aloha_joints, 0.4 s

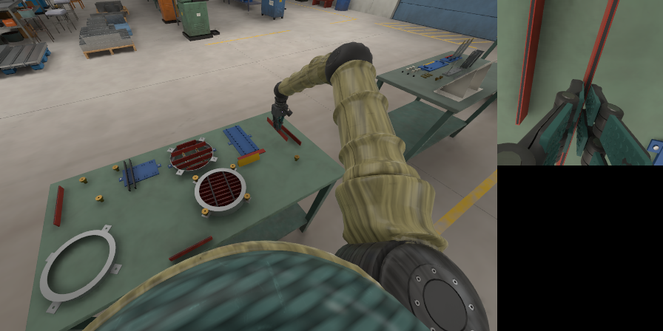R joints 107 34 17 57 -33 -53 -10, 896 -577 75, 0 0 -100, -4 100 0, 5. Torso joints 781. Base. Camera 122 -34 776, 60 -27 -76, -41 -91 0
[1.862, 0.592, 0.290, 0.995, -0.572, -0.923, -0.166, 0.05, 0.781, 0.000, 0.000, 0.000]

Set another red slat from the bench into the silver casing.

[1.939, 0.526, 0.300, 1.129, -0.613, -0.899, -0.211, 0.00, 0.781, 0.000, 0.000, 0.000]
